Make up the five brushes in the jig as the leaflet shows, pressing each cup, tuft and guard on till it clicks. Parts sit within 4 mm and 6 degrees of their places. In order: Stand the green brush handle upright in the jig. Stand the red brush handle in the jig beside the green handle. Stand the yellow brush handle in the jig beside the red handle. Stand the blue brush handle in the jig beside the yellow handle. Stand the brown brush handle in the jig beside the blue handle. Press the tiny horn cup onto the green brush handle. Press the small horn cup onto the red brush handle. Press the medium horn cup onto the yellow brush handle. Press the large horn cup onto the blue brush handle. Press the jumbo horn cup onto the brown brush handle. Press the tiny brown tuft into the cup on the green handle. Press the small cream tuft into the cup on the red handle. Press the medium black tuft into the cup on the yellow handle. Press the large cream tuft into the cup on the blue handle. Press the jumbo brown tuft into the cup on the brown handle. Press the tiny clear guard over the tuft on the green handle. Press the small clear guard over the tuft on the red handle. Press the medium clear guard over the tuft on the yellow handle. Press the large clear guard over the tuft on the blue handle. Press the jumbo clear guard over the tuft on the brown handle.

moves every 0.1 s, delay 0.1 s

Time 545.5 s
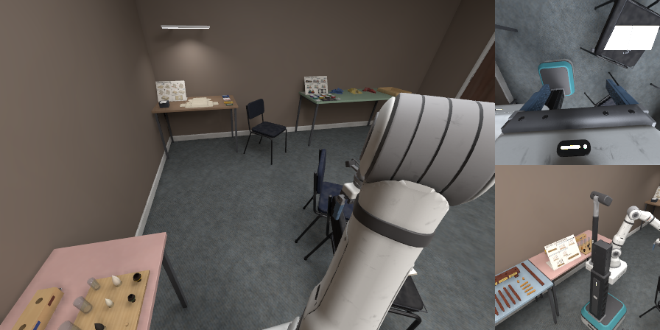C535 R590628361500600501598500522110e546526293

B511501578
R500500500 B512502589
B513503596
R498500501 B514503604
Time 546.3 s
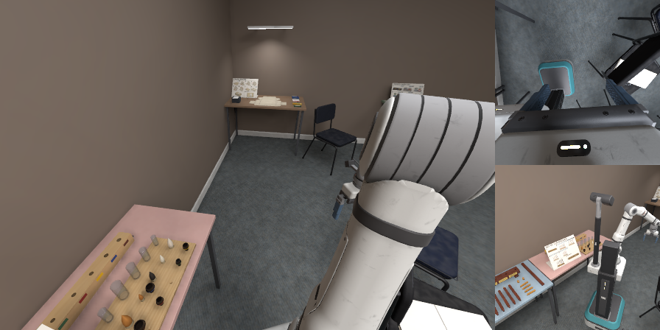C535 R590628361500600501598499522110e547526292

B517507616
B520511610
B518508605
B515505606
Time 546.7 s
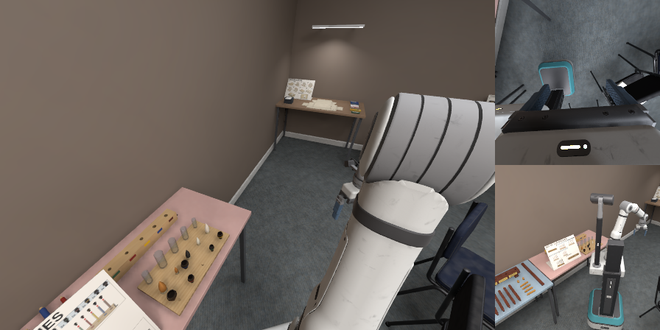C535 R590628361501600500597499523110e549525290

B517512598
B518514591
B515510591
B518513592
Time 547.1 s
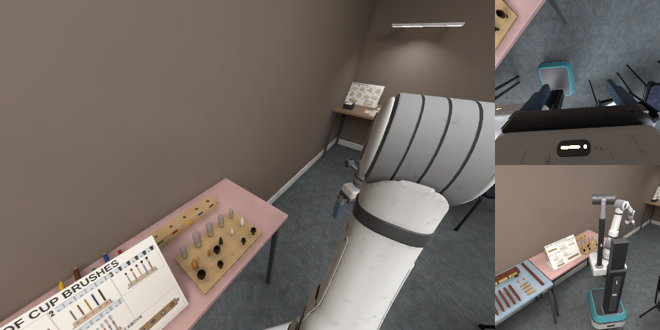C535 R590628361501600500597499523110e549525290

B519518583
B516513581
B514512580
R506500496 B516519569
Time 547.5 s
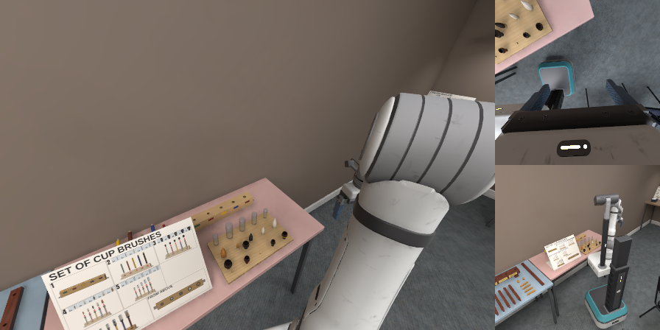C535 R589628362500600501597500523110e546526292

B513517570
B510515570
B510519562
B509522556
